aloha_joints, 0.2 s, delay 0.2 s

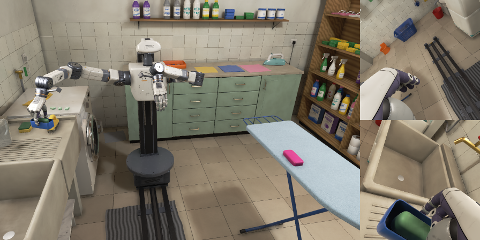R joints -42 117 34 54 107 -56 8, 586 -678 1030, -1 0 -100, 90 -44 0, 32, tips 14 13 125, 15 76 125, 6 45 63, -10 43 56, -22 42 51. L joints 103 14 -75 87 66 -97 68, 589 -14 1078, 0 0 -100, -100 0 0, 96, tips 15 12 123, 21 -106 124, 4 -106 125, -13 -107 122, -28 -104 102. Torso joints 592. Base. Camera 2038 -239 1731, -86 22 -46, 24 97 2
[1.790, 0.249, -1.312, 1.523, 1.150, -1.687, 1.195, 1.00, 0.015, 0.012, 0.123, 0.021, -0.106, 0.124, 0.004, -0.106, 0.125, -0.013, -0.107, 0.122, -0.028, -0.104, 0.102, -0.731, 2.037, 0.590, 0.938, 1.870, -0.984, 0.145, 0.33, 0.014, 0.013, 0.125, 0.015, 0.076, 0.125, 0.006, 0.045, 0.063, -0.010, 0.043, 0.056, -0.022, 0.042, 0.051, 0.592, 0.000, 0.000, 0.000]

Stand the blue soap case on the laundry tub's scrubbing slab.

[1.790, 0.250, -1.311, 1.524, 1.150, -1.687, 1.195, 1.00, 0.015, 0.012, 0.123, 0.021, -0.106, 0.124, 0.004, -0.106, 0.125, -0.013, -0.107, 0.122, -0.028, -0.104, 0.102, -0.830, 1.918, 0.575, 0.968, 1.872, -0.829, 0.086, 0.17, 0.015, 0.029, 0.122, 0.016, 0.061, 0.123, 0.006, 0.045, 0.063, -0.010, 0.044, 0.055, -0.022, 0.042, 0.051, 0.592, 0.000, 0.000, 0.000]
